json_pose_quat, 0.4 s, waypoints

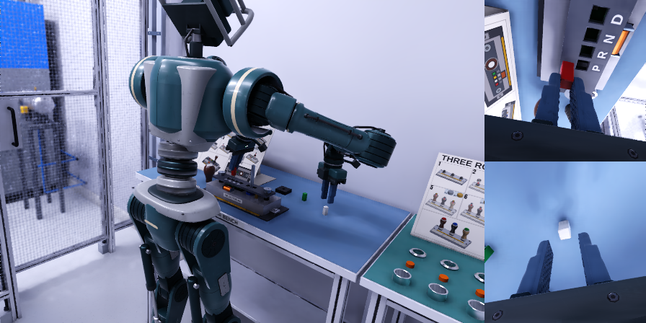R 428 -285 67, 0 0 -100, -48 -87 0, 30. L 303 61 117, 1 30 -95, -100 4 0, 13. Base. Camera -655 -759 540, 74 60 -30, 65 -76 8
{"right": {"position": [0.428, -0.285, 0.067], "rotation": [0.001, 0.968, -0.250, 0.000], "gripper": 0.030}, "left": {"position": [0.303, 0.061, 0.117], "rotation": [0.111, -0.685, 0.712, 0.106], "gripper": 0.013}, "base": [0.000, 0.000, 0.000]}

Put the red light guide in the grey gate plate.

{"left": {"position": [0.282, 0.067, 0.114], "rotation": [0.104, -0.705, 0.693, 0.112], "gripper": 0.000}}
